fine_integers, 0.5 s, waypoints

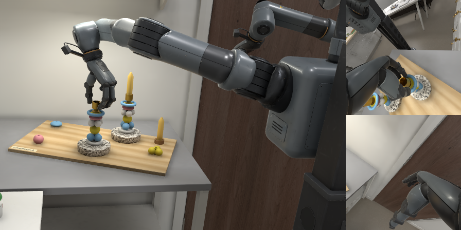R 498 86 1091, 0 0 -100, 100 0 0, 96, tips 17 -13 122, 29 106 123, 6 107 125, -18 107 121. L 405 599 982, 11 14 -98, 62 76 18, 30, tips 17 -23 123, 26 -69 125, 6 -69 124, -13 -41 58. Base. Camera -884 686 1382, 92 -25 -31, -22 -97 11
49836,8623,109086,-22213,-22211,6,9600,1684,-1273,12193,2906,10597,12349,560,10701,12461,-1797,10680,12108,40521,59891,98223,10276,28959,2662,2979,1724,-2307,12341,2556,-6944,12478,560,-6928,12419,-1338,-4124,5819,0,0,0

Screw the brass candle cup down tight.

49804,8627,109094,-22217,-22219,-2,9600,1682,-1267,12195,2905,10593,12351,560,10697,12462,-1797,10676,12109,40432,59766,98305,-6271,31137,2968,3591,1727,-2104,12341,2634,-7309,12483,560,-7206,12423,-1327,-4062,6553,5,0,-1
